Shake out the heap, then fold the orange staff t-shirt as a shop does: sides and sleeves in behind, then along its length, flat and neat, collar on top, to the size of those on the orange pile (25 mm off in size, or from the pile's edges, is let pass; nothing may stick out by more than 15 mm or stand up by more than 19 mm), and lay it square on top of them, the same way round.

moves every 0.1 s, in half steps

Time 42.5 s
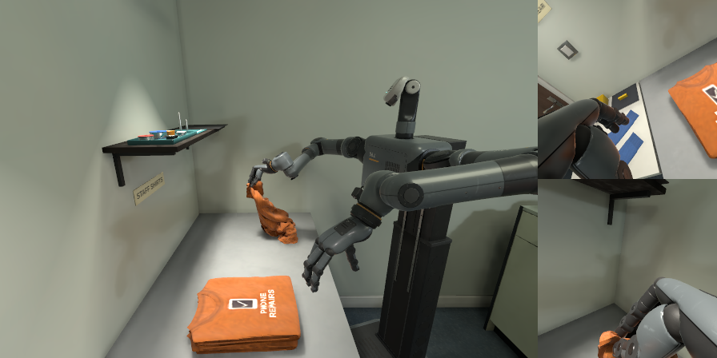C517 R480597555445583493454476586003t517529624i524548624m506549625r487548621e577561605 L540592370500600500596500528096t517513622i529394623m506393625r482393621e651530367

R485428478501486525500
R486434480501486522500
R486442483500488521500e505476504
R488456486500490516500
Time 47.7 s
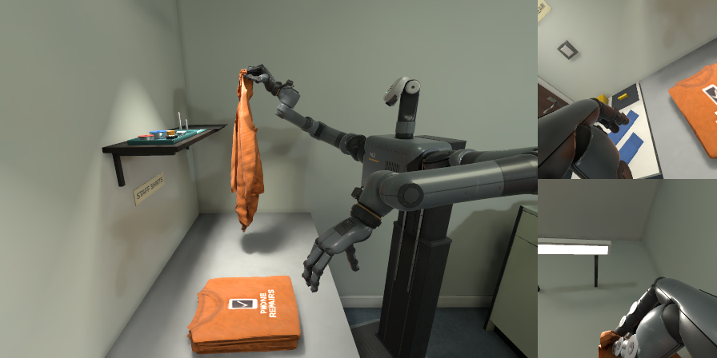C517 R481470537407497463481418554002t518530624i524549624m506549625r487548621e575539603 L540592370500600500596500528096t517513622i529394623m506393625r482393621e651530367

hold
hold
hold
hold
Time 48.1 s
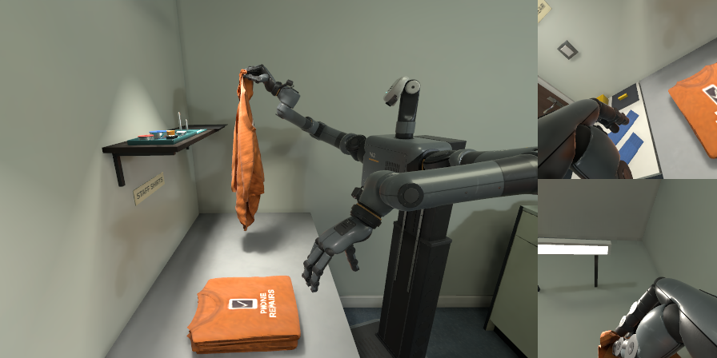C517 R481470537407497463481418554002t518530624i524549624m506549625r487548621e575539603 L540592370500600500596500528096t517513622i529394623m506393625r482393621e651530367

hold
hold
hold
hold
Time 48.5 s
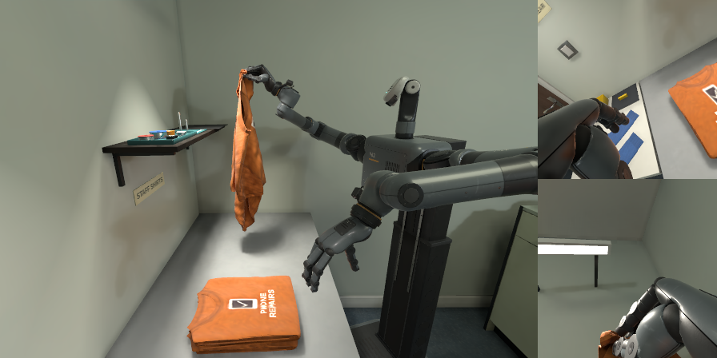C517 R481470537407497463481418554002t518530624i524549624m506549625r487548621e575539603 L540592370500600500596500528096t517513622i529394623m506393625r482393621e651530367

hold
hold
hold
hold
